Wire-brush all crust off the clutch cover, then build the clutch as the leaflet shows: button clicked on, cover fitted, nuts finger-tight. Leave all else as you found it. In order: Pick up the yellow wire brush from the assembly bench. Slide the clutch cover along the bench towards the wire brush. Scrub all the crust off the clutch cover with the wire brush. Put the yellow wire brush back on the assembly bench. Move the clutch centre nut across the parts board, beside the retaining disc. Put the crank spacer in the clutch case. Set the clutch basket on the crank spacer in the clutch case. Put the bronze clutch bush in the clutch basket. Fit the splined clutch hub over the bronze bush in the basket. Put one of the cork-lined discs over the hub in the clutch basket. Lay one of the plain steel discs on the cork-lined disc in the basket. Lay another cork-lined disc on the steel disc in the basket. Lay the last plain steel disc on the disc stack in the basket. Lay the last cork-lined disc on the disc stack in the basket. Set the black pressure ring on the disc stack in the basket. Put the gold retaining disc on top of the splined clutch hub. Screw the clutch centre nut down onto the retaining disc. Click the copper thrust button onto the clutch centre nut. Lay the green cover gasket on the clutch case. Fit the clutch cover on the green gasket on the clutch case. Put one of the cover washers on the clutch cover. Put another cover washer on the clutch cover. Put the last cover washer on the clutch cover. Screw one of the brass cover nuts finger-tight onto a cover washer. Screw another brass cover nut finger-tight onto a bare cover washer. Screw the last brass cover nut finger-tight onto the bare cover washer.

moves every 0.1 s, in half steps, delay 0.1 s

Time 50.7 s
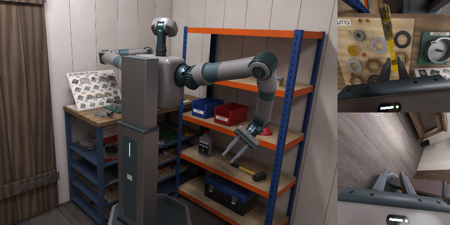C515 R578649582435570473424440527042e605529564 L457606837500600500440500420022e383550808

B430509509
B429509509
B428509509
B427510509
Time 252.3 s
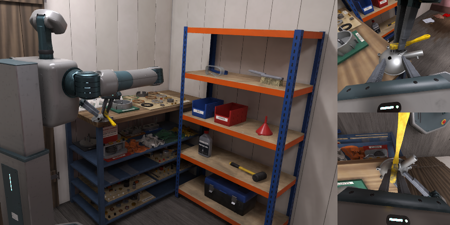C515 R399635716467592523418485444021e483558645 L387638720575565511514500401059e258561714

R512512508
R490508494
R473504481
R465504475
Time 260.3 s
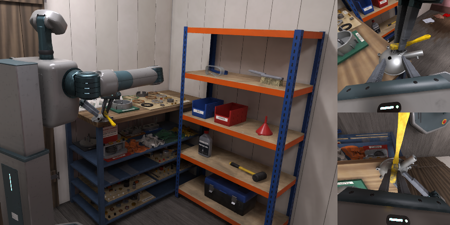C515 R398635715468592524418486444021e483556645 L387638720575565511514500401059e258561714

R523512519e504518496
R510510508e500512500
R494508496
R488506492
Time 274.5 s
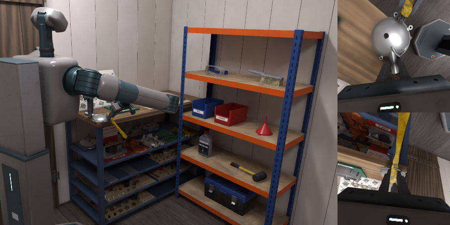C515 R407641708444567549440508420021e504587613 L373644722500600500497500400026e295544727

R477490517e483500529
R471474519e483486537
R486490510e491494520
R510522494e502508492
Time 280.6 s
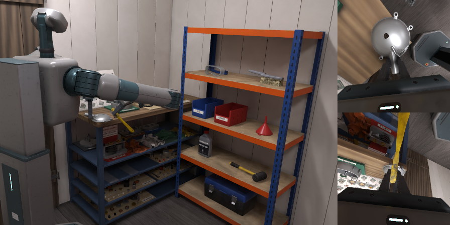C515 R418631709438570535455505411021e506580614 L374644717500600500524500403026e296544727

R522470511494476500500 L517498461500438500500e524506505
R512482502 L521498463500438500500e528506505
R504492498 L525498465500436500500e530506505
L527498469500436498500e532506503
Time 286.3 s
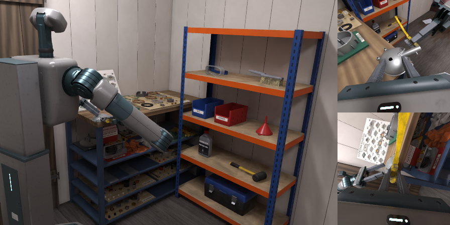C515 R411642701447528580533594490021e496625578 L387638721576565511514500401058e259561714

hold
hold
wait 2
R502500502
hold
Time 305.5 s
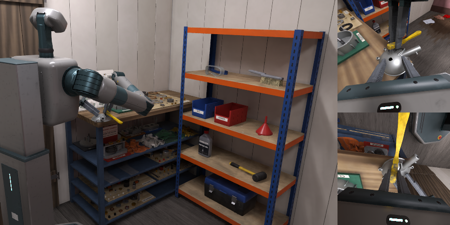C515 R400635719467593515431487429021e469599643 L387638721576565511515500401058e258561714

R502508506
R511510518
R515510525
R506508510
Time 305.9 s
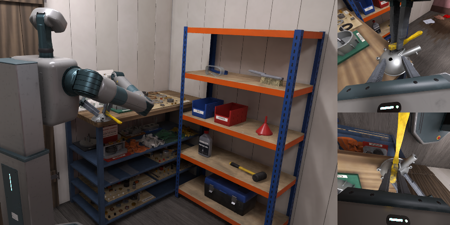C515 R400635719466593514432486428021e469599644 L387638721576564511515500401058e258561714

R492508492
R485506479
R481506475
R490506490
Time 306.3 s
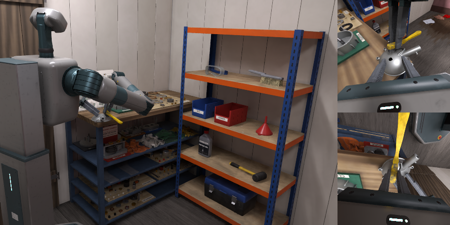C515 R400635719467593515431487428021e469599644 L387638721576565511515500401058e258561714

R502508504
R504508508
R504508508
hold
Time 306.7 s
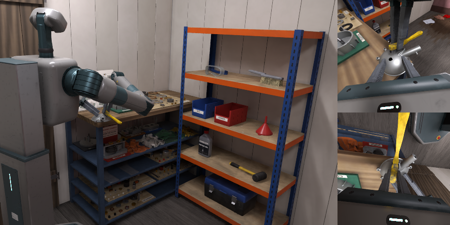C515 R400635718466593514432486428021e469599644 L387638721576564511515500401058e258561714

hold
R504498502504500500500
R508490500506502502500
R510486496516504509500
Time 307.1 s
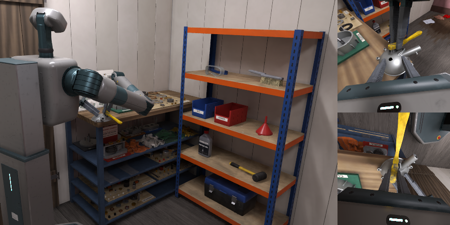C515 R400634719466593515432487428021e469599644 L387638721576564511515500401058e258561714

R510486492524506515500e532542453
R506494492529508517500
R502498496529508517500
R498506500520506511500
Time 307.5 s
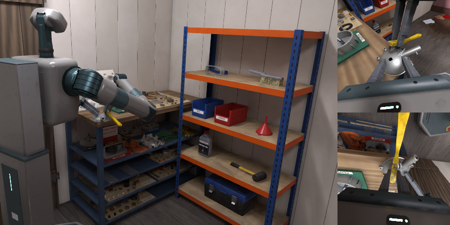C515 R401633718460587530429491430021e474605636 L387638721576565511515500401058e258561714

R496512504
R502512510502500502500
R508508514
R504508508
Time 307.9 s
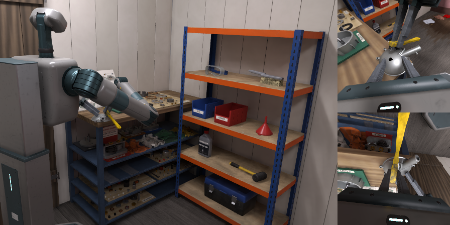C515 R401634719457583535429493430021e476610632 L387638721576564511515500401058e258561714

R492506496502500500500
R482506487
R479504483
R490506494
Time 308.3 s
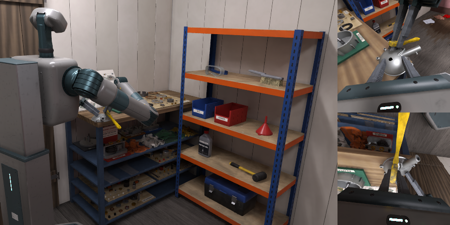C515 R401633718458583536428494430021e476610631 L387638721576565511515500401058e258561714

R502508506
R512510514
R517510519
R506508508
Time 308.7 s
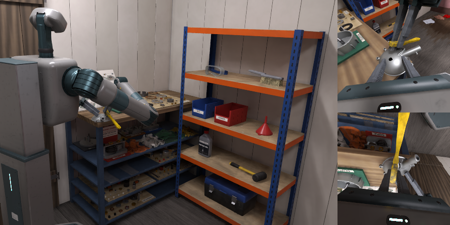C515 R401633719457583536429493430021e476610631 L387638721576564511515500401058e258561714

R494508496
R482506487
R479506483
R488506494
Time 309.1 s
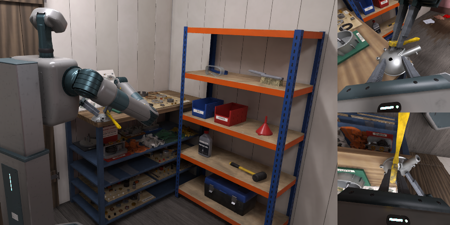C515 R401633718458583536428494430021e476610631 L387638721576565511515500401058e258561714

R502508506
R512510514
R515510519
R506508508
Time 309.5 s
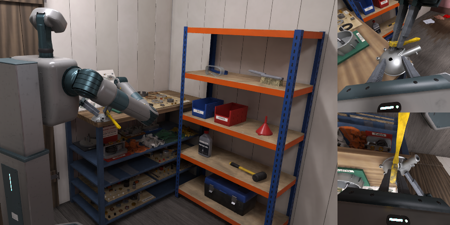C515 R401633719457583536429493430021e476610631 L387638721576564511515500401058e258561714

R494508496
R484506487
R481506483
R488506494
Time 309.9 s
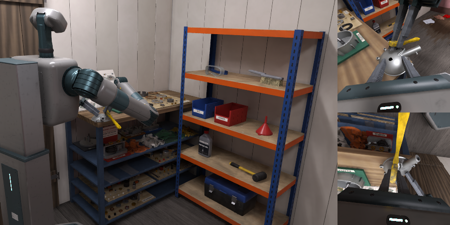C515 R401633718458583536428494430021e476610631 L387638721576565511515500401058e258561714

R502508506
R512508514
R515510519
R506508508
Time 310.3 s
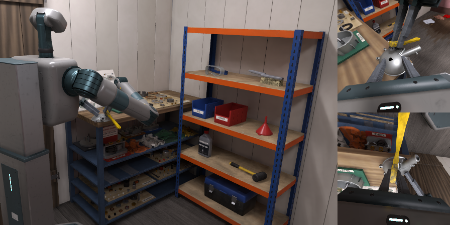C515 R401633719457583536429493430021e476609631 L387638721576564511515500401058e258561714

R494508496
R484506487
R479506483
R488506494
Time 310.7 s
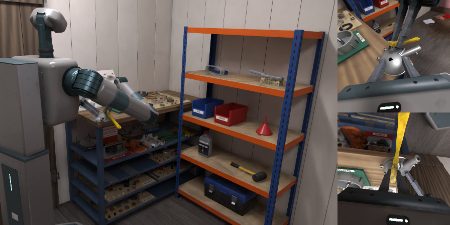C515 R401633718458583536428494430021e477609631 L387638721576565511515500401058e258561714

R502508506
R512510514
R515510519
R506508508
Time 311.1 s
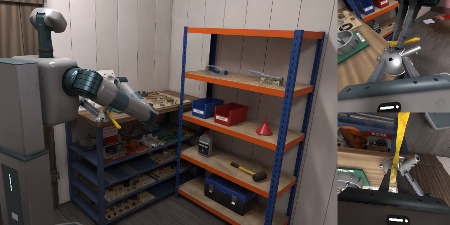C515 R401633719457583536429493430021e476609631 L387638721576564511515500401058e258561714

R494508496
R484506487
R481506483
R490506494
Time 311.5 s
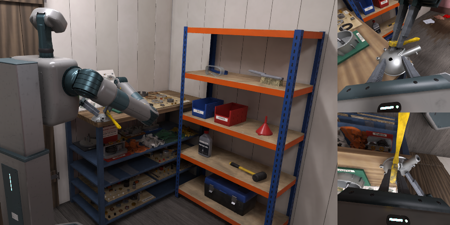C515 R401633718458583536428494430021e477609631 L387638721576565511515500401058e258561714

R502508506
R512508514
R515510519
R506508508
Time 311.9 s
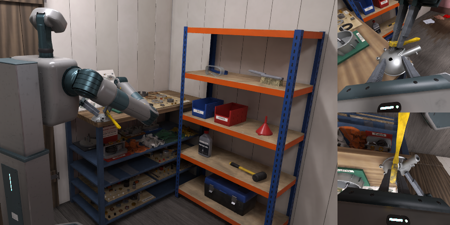C515 R401633719457583536429493430021e477609631 L387638721576564511515500401058e258561714

R494508496
R484506487
R481506483
R488506494
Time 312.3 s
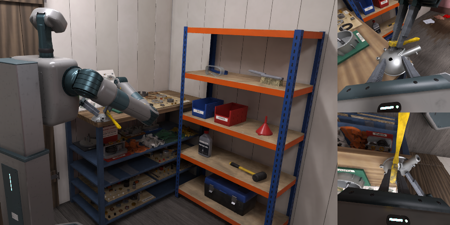C515 R401633718458583536428494430021e477609631 L387638721576565511515500401058e258561714

R502508504
R512510514
R515510519
R506508508
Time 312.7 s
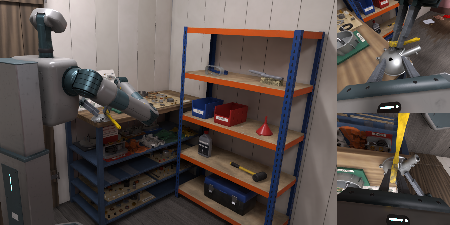C515 R401633719457583536429493430021e477609631 L387638721576564511515500401058e258561714

R494508496
hold
hold
hold
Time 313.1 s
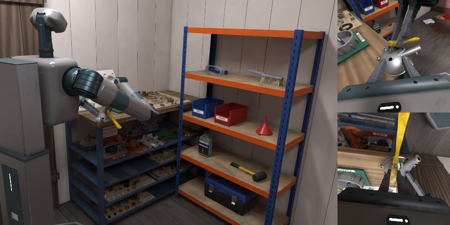C515 R401633719458583537429494430021e477609631 L387638721576565511515500401058e258561714

R488506492e490512498
R482506487
R490506494
R502508506
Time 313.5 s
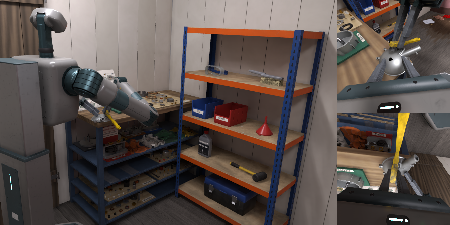C515 R400633718458583536428494430021e476610631 L387638721576565511515500401058e258561714

R512510514
R515510517
R506508508
R494508496
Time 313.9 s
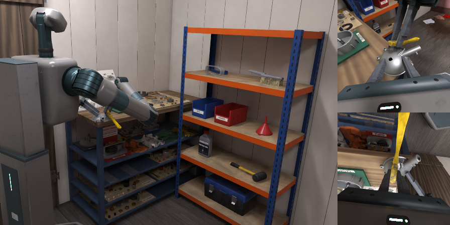C515 R402633719457583536429493430021e476609631 L387638721576564511515500401058e258561714

R484506487
R481506483
R488506494
R500508504
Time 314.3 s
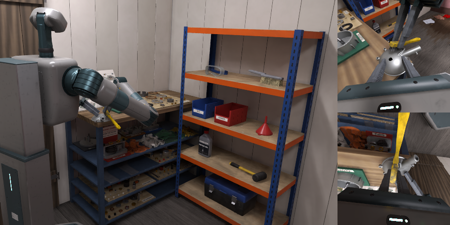C515 R400633718458583537428494430021e476610631 L387638721576565511515500401058e258561714

R504508508
hold
hold
hold
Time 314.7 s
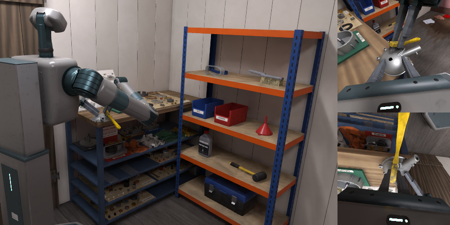C515 R400633718457583535429493430021e476610631 L387638721576565511515500401058e258561714

R506500500
R510490496
R522476489502496502500
R533464481504488502500
R547466480506476506500
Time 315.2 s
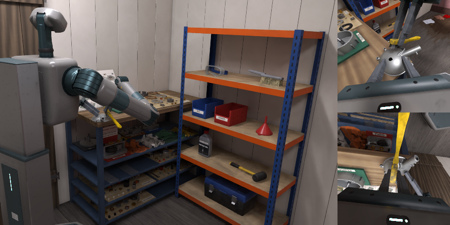C515 R403631717456582536430493429021e478609630 L387638721576564511515500401058e258561714

R555474482508466508500
R561482484510458510500
R563486484514456510500
R560488486516456513500
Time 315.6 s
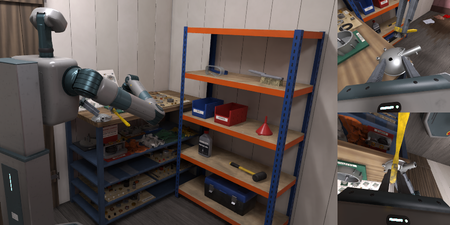C515 R413626714445578529447495415021e485606625 L387638721576565511515500401058e258561714

R556490486514460512500
R544492489512468510500
R532492493508478506500
R516496495
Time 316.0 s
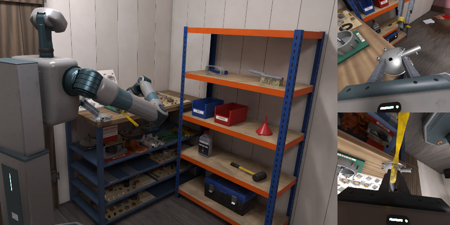C515 R422625712433571522469499405021e489605621 L387638721576565511515500401058e258561714

R506498498502496500500
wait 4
R502500498
R502502498
hold
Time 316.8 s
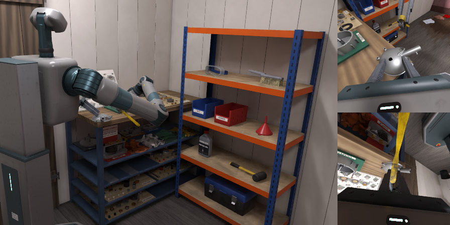C515 R423624712432571520472500404021e490605621 L387638721576565511515500401058e258561714

hold
hold
R486500504496508496500
R470502509492518492500
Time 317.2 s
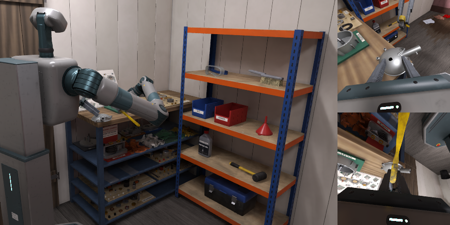C515 R423625712433571520471500404021e490605621 L387638721576565511515500401058e258561714

R452504514486528488500e479498527
R443504516485534483500e473496537
R437504518483538481500
R435504518483538481500
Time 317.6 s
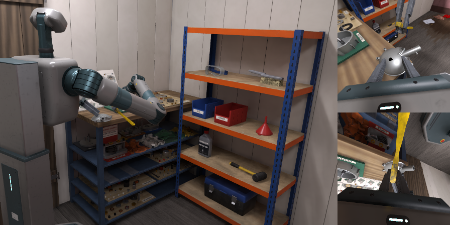C515 R414626714443578525455496411021e487605625 L387638721576564511515500401058e258561714

R437504516483538481500
R439506516485536483500
R445518516486530486500
R453532518490522490500
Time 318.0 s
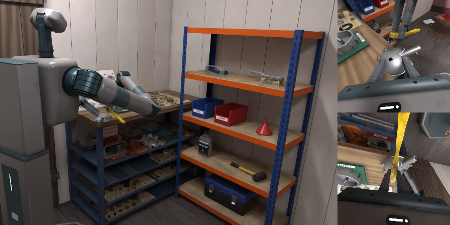C515 R403627718459587528435493425021e479601635 L387638721576564511515500401058e258561714

R467536515494512494500
R482532509
R504526492500502500500
R519520479
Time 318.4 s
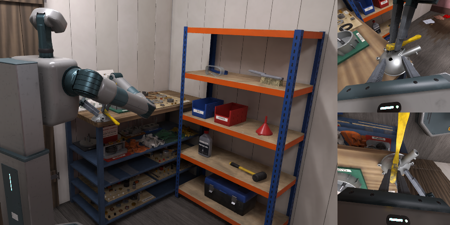C515 R397633720464589528429493430021e472602640 L387638721576564511515500401058e258561714

R508512490
R488500514
R471490533
R467488535
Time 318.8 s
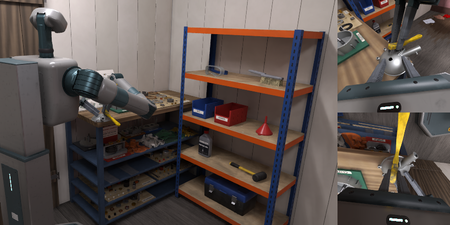C515 R398633720465590527428493431021e473602639 L387638721575565511515500401058e258561714

R484500513
R510512486
R529520467
R533524463
